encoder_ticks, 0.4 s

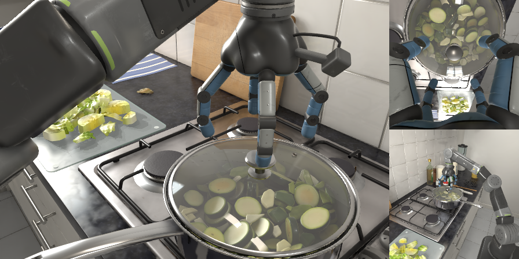R joints -126 -49 -94 52 126 -111 45, 530 -192 1121, 0 0 -100, -74 67 0, 115, tips 0 -65 146, 66 0 146, 0 66 146, -66 0 146. Camera 201 -478 1370, 53 68 -50, 78 -62 -2
616,1486,975,2644,3479,788,2562,115,0,-65,146,66,0,146,0,66,146,-66,0,146

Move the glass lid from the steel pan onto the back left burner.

658,1468,984,2713,3479,832,2578,97,0,-54,146,55,0,146,0,55,146,-55,0,146
